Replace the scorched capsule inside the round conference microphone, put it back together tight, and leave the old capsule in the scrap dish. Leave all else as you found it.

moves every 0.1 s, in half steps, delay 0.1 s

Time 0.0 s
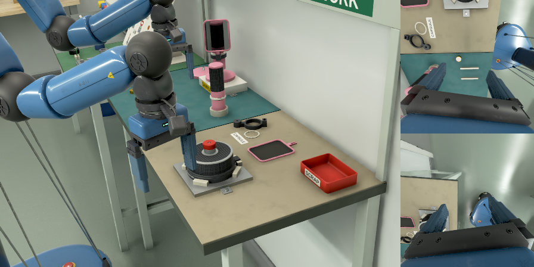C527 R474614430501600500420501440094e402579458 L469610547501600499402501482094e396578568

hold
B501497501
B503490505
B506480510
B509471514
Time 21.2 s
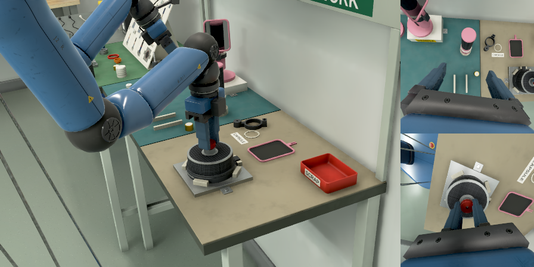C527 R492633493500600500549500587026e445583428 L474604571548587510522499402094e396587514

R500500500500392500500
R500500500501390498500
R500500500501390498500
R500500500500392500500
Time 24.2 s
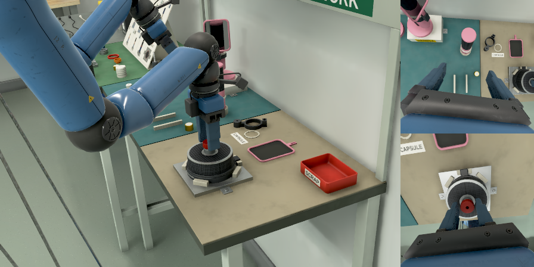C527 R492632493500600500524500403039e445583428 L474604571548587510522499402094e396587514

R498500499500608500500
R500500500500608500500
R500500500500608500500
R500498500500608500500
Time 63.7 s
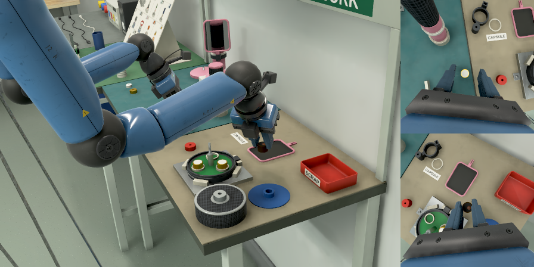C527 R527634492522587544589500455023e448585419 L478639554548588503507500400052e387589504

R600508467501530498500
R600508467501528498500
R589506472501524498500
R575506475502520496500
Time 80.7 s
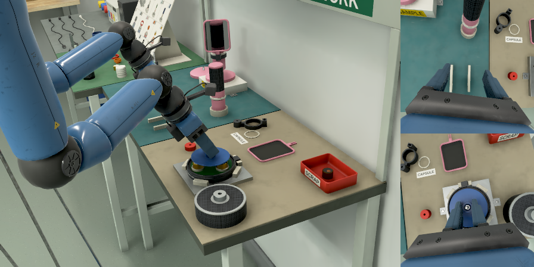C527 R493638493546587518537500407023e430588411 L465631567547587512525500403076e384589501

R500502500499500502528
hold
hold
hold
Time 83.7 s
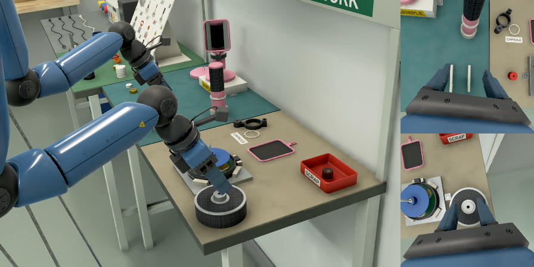C527 R498636453545588517537500407043e412587390 L465631567547587512525500403076e384589501

R498522499
R500510500
hold
hold
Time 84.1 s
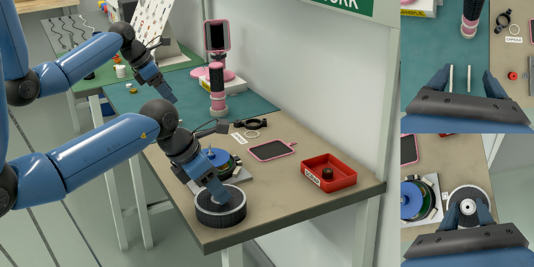C527 R498641454545588518537501407041e412587390 L465631567547587512525500403076e384589501

R500500500500500500460
R500500500500500500460
R500500500500500500460
R500500500500500500461
hold
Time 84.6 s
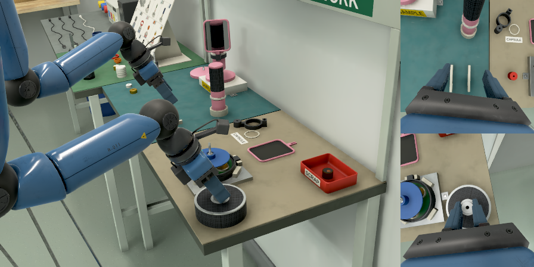C527 R498641454545588518537501407025e412587390 L465631567547587512525500403076e384589501

hold
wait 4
R500486500
R499468502
R499446513500498500500
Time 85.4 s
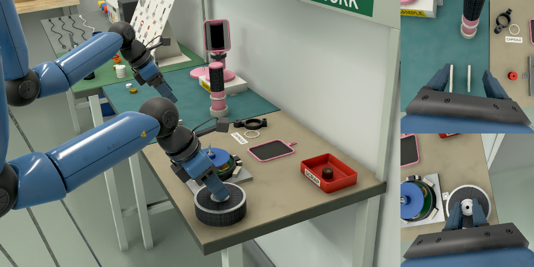C527 R498639454544588518537500407025e412587390 L465632567547587512525500403076e384589501

R498430527500496500500
R495420543500494500500
R493416555500492500500
R494418562500490500500
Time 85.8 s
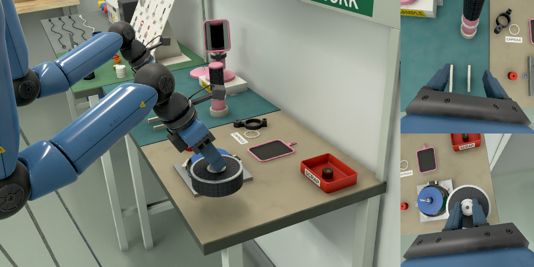C527 R496621463544588520541500409025e418588394 L465631567547587512525500403076e384589501

R494426567500490500500
R492454577500488500500
R491486585500486500500
R491516585500486500500
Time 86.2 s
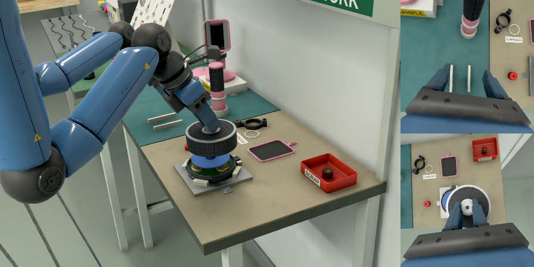C527 R495610477542588523548500412025e426589402 L465631567547587512525500403076e384589501

R490538578502488501500
R492554557502492501500
R496560535500494500500
R498552514
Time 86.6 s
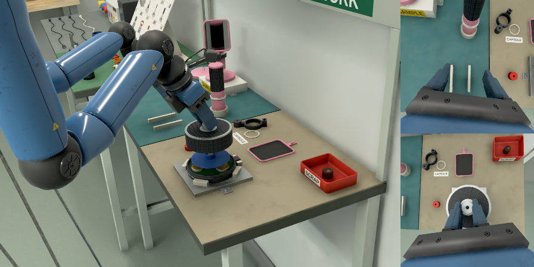C527 R493620492540588526555500416025e430589410 L465632568547587512525500403076e384589501

R499536502
R499518497503500499500
hold
hold
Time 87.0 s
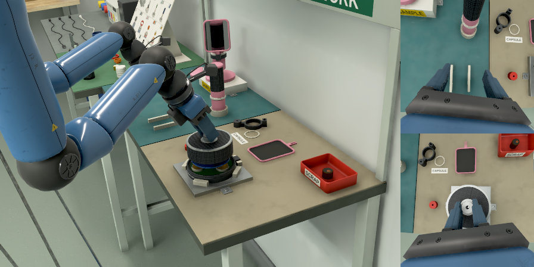C527 R493627493540587527555500417025e430589410 L465631567547587512525500403076e384589501

hold
R500510500
R500522500
R498528499
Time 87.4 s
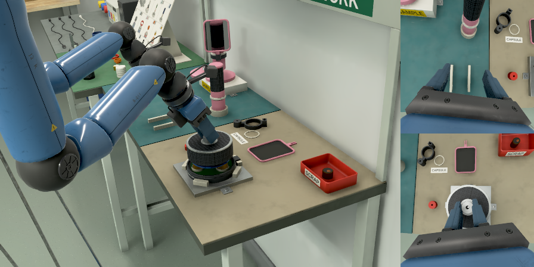C527 R493628493540587527555500417025e430589409 L465632567547587512525500403076e384589501

R498530499
R500524500
R500518500
hold
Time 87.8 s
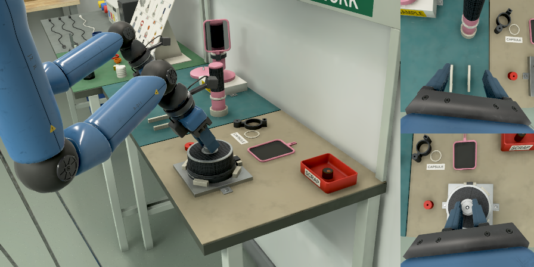C527 R493635493540587527555500417025e429589408 L465631567547587512525500403076e384589501

R500502500500500500527
hold
hold
hold
hold
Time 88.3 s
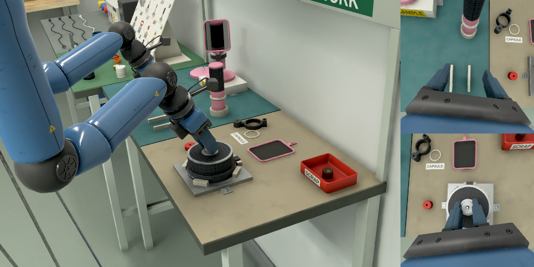C527 R493635493540587527555500417032e429589408 L465631567547587512525500403076e384589501

hold
hold
hold
R500484500
R499470502499500502500
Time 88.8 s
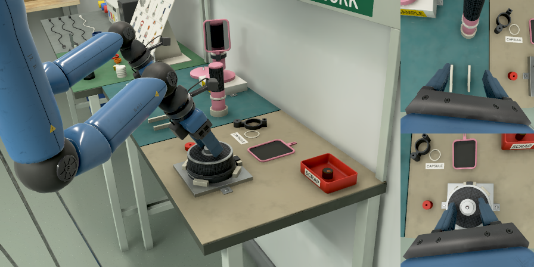C527 R493635493540587527555500417052e429589408 L465631567547587512525500403076e384589501

R493458512496498505500
R488454525491494507500
R482468540484490513500
R477488556482488518500
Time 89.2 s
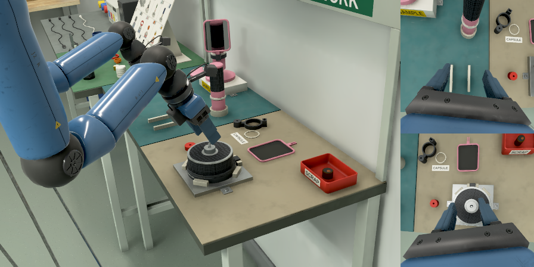C527 R491626497536590524558498419052e433587417 L465631567547587512525500403076e384589501

R474506565481484520500
R471518566480484522500
R469534565479484524500
R469548565480482522500
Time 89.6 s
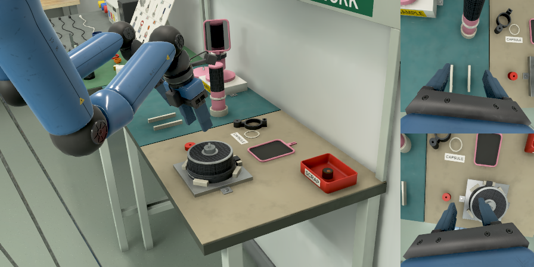C527 R486627510521597514566497425052e439583430 L465632567547587512525500403076e384589501

R471554560485484520500
R475550550488488519500
R484538534492492514500
R490524520494494509500
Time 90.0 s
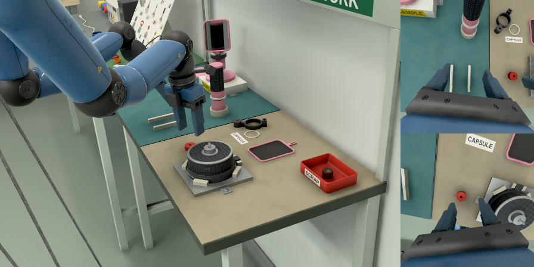C527 R480638523504600502575498434052e446573448 L465632567547587512525500403076e384589501

R494512509
hold
hold
hold
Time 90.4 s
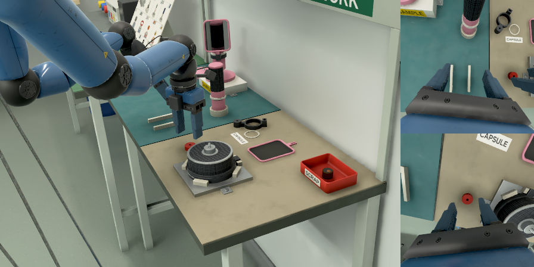C527 R478642526500600499577500436052e447570454 L465632567547587512525500403076e384589501

R500510500500500500497
R500522500500500500492
R500532500502500501500
R501540498502500501489
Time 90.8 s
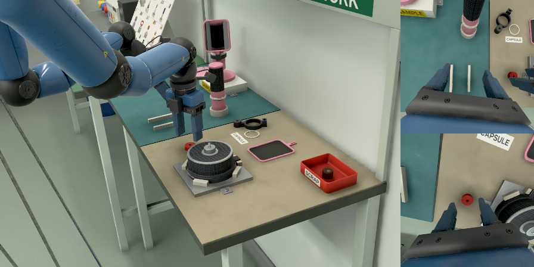C527 R478645526500600500577500436045e448569454 L465632567547587512525500403076e384589501

R501534498
R500520500
R500510500
hold
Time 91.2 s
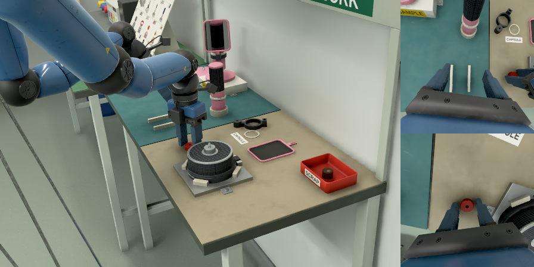C527 R478652526500600500577500436041e449568456 L465631567547587512525500403076e384589501

hold
R500498500500500500460
R500500500
hold
hold
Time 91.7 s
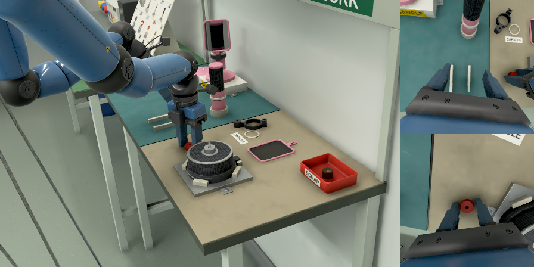C527 R478652526500600500577500436035e449567456 L465631567547587512525500403076e384589501

hold
R500500500
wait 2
R500486500
R502468496
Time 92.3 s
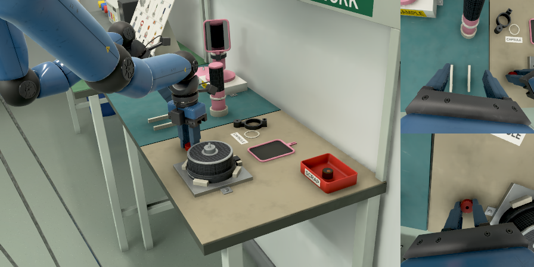C527 R478652526500600500577500436026e449567456 L465631567547587512525500403076e384589501

R507450483500502500500
R511436468500506500500
R519432447500510500500
R527432433500514500500
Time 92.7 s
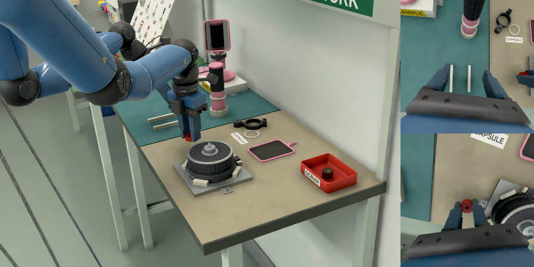C527 R480641522500600501575501434026e447572449 L465632568547587512525500403076e384589501

R533444420497516501500
R536460413497518501500
R535480415498516499500
R531496424498514499500
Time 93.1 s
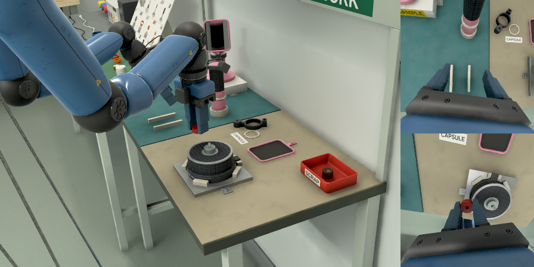C527 R487629506500600501567501426026e446579437 L465631567547587512525500403076e384589501

R521502444499512502500
R513504464499508502500
R507502483
hold
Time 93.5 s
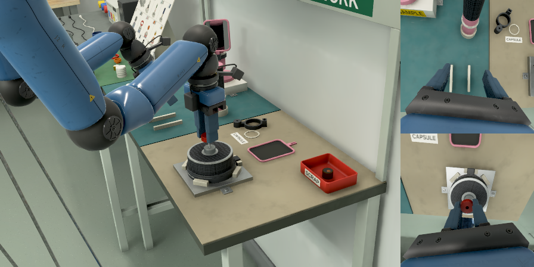C527 R492629493499600501560501420026e445583429 L465631567547587512525500403076e384589501

hold
hold
R499506502
R499514502
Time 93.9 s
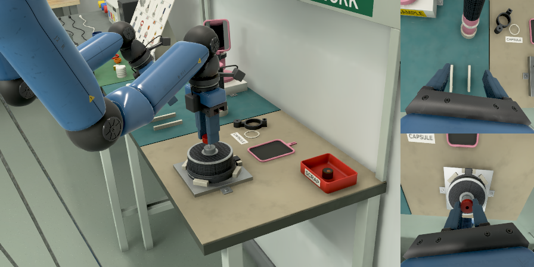C527 R492629492499600500560501420026e445583429 L465632567547587512525500403076e384589501

R500516500
R500516500
R500510500
R500504500
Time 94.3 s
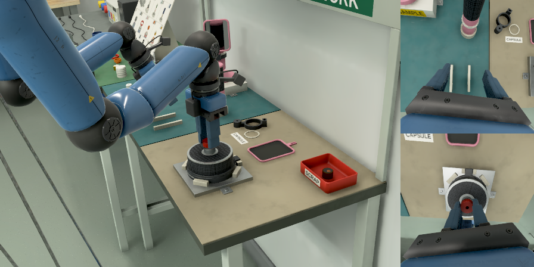C527 R492632492499600500560501420026e445583428 L465631567547587512525500403076e384589501

hold
hold
R500504500500546500500
R500504500500592500500
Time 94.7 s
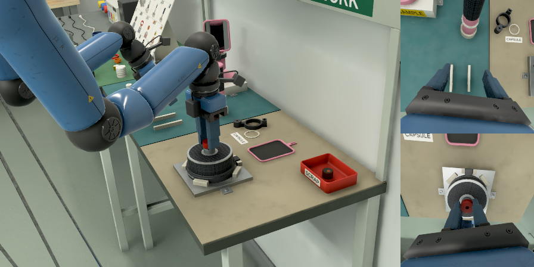C527 R492632492500600500556500417026e445583429 L465631567547587512525500403076e384589501

R500504500500606500500
R500504500500608500500
R500504500500608500500
R500504500500608500500
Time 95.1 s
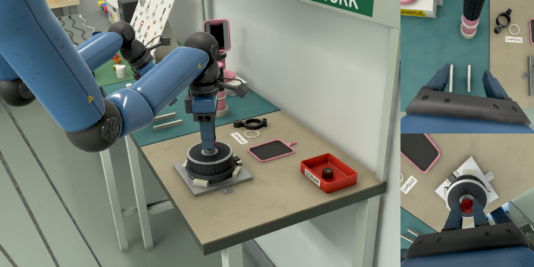C527 R492632492500600500479500402026e445583428 L465631567547587512525500403076e384589501

R500504500500608500500
R500504500500608500500
R500504500500608500500
R500504500500608500500
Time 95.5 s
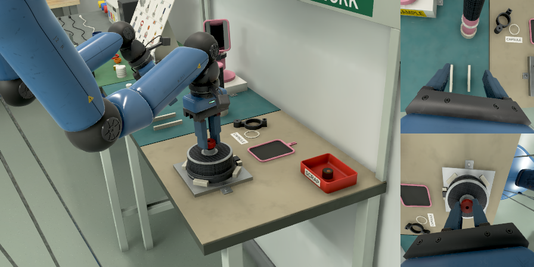C527 R492632492500600500414500448026e445583428 L465631567547587512525500403076e384589501

R500504500500608500500
R500504500502608501500
R500504500502608501500
R500504500499608502500
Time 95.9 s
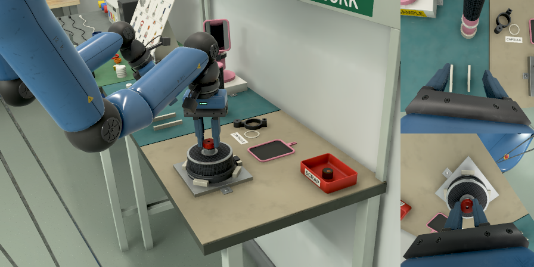C527 R492632492500600501404500528026e445583428 L465631567547587512525500403076e384589501

R500504500499608502500
R500504500502608501500
R500504500502608501500
R500504500502610501500
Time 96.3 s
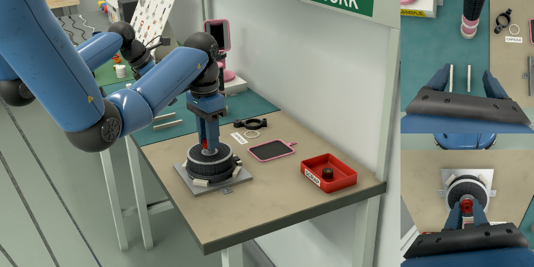C527 R492632492500600500464500593026e445583428 L465631567547587512525500403076e384589501

R500504500502610501500
R500504500502608501500
R500504500502608501500
R500504500502608501500
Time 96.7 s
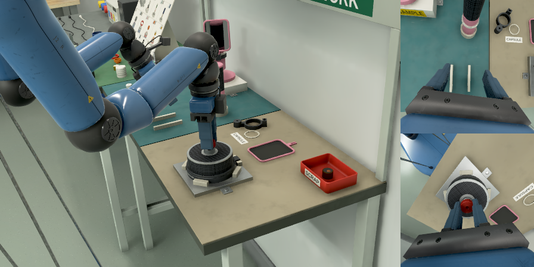C527 R492632492500600500535500594026e445583428 L465631567547587512525500403076e384589501

R500504500502608501500
R500504500502608501500
R500504500502608501500
R500504500500608500500
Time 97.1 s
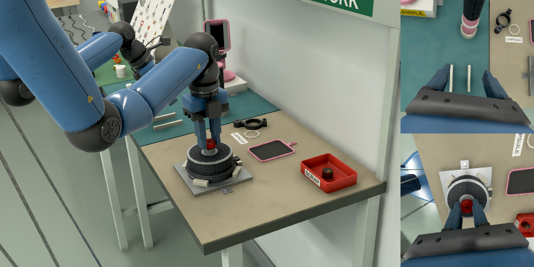C527 R492632492500600500592500538026e445583428 L465631567547587512525500403076e384589501

R500504500499608502500
R500504500502602501513
R500504500500564500500
hold
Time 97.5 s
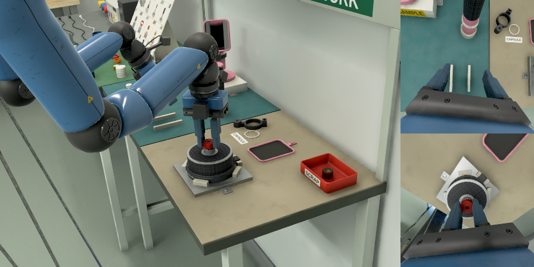C527 R492633492500600500593500462033e445583428 L465631567547587512525500403076e384589501

hold
hold
R500498500
hold
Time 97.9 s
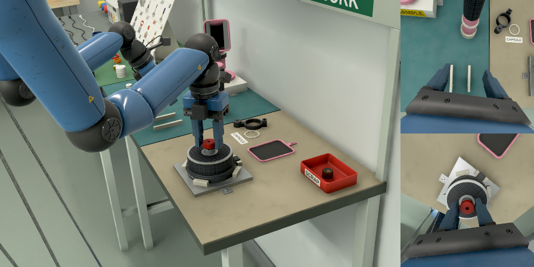C527 R492633493500600500592500461039e445583428 L465631567547587512525500403076e384589501

hold
hold
R500500500500454500500
R500500500500408500500
R500498500500394500500
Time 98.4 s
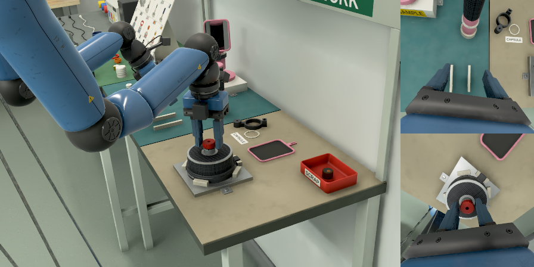C527 R492633493500600500599500485039e445583428 L465631567547587512525500403076e384589501

R500498500500392500500
R500500500500392500500
R498500499500392500500
R500498500500392500500
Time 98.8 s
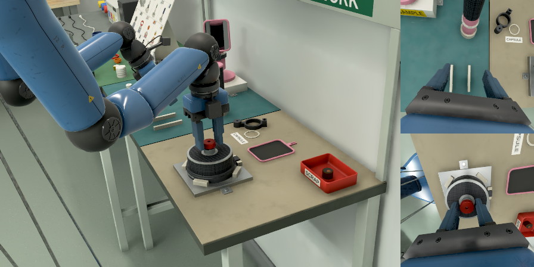C527 R492633493500600500584500554039e445583428 L465631567547587512525500403076e384589501

R500498500500390500500
R500500500500390500500
R498500499500392500500
R500500500500392500500
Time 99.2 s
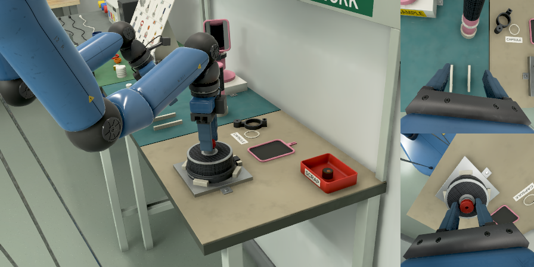C527 R492633493500600500516500599039e445583428 L465631567547587512525500403076e384589501

R500500500500392500500
R500498500500392500500
R500498500500392500500
R500500500500392500500
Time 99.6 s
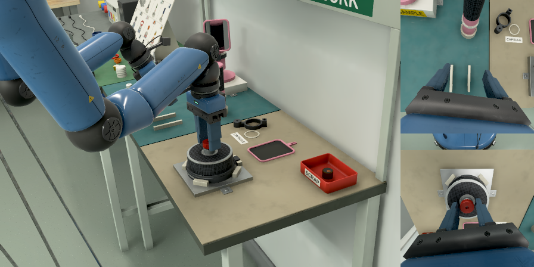C527 R492633493500600500437500578039e445583428 L465631567547587512525500403076e384589501

R500500500500392500500
R500498500501392498500
R500498500501392498500
R498500499500392500500
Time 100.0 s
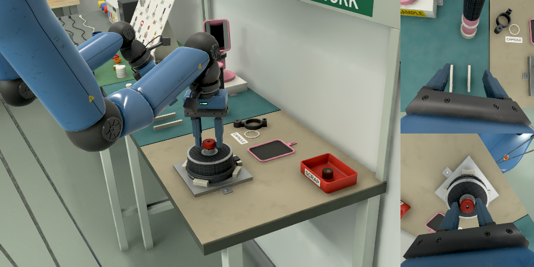C527 R492632493500600501400500495039e445583428 L465631567547587512525500403076e384589501

R498500499500392500500
R500500500500390500500
R500500500500390500500
R500498500501392498500
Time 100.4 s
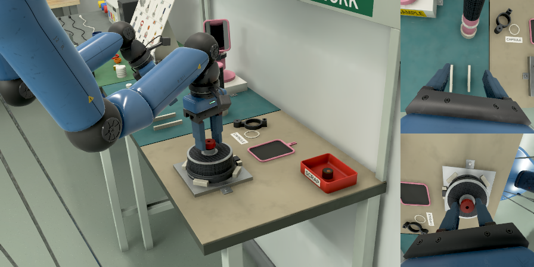C527 R492633493500600500429500429039e445583428 L465631567547587512525500403076e384589501

R500498500501392498500
R500500500500394500500
R500500500500404500460
R501498498500438500500
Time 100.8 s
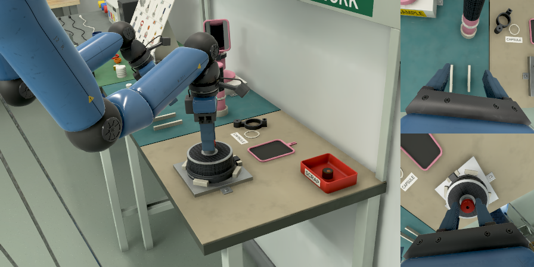C527 R492632493500600500504500400039e445583429 L465631567547587512525500403076e384589501

R501498498500476500500
R500500500
hold
hold
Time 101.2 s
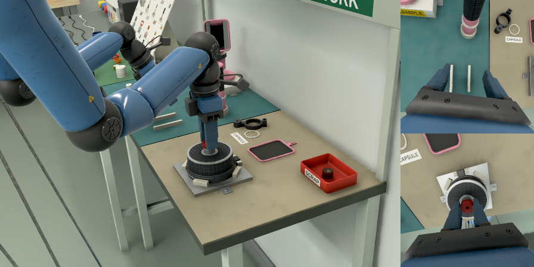C527 R492632493500600500532500405027e445583428 L465631567547587512525500403076e384589501

hold
hold
R498500499500546500500
R498500499500592500500
R500500500500606500500
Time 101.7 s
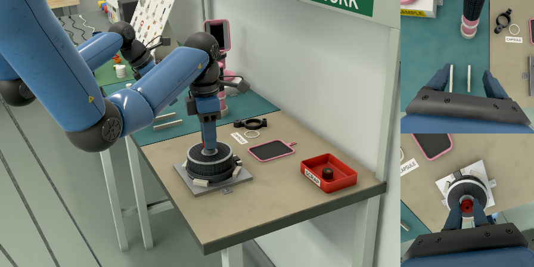C527 R492632492500600501497501400027e445583428 L465632567547587512525500403076e384589501

R499500502500608500500
R499500502500610500500
R499500502499608502500
R499500502499608502500
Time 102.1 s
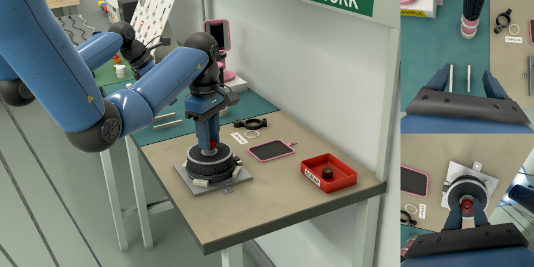C527 R492632492500600500431500428027e445583428 L465631567547587512525500403076e384589501

R499500502500608500500
R499500502500608500500
R499500502502610501500
R499500502502610501500
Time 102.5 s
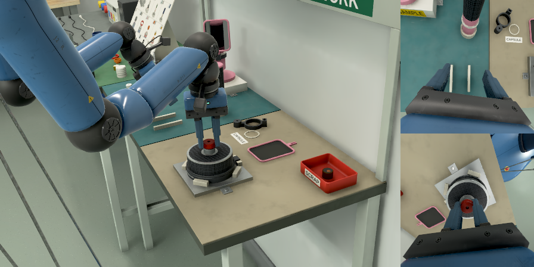C527 R492632492500600500401500513027e445583428 L465631567547587512525500403076e384589501

R499500502501608503500
R502500501501608503500
R502500501502608501500
R500500500500608500500
